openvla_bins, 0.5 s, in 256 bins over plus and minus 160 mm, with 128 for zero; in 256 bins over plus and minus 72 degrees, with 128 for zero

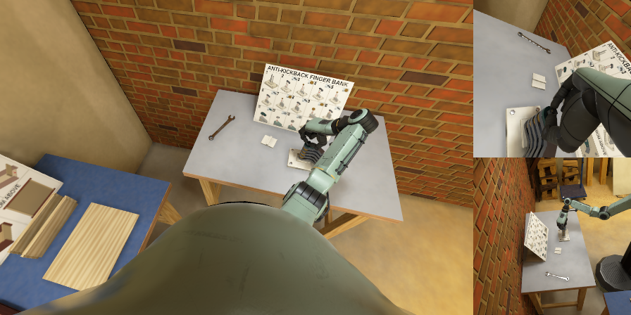R 318 -62 900, 0 54 84, -62 -66 42, 4, tips 22 38 128, 24 70 131, 8 52 88, -13 49 78. Base. Camera 1709, 0 -53 -85

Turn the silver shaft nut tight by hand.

129 129 127 128 168 191 0 129 131 127 128 124 126 128 128 124 128 129 125 128 128 128
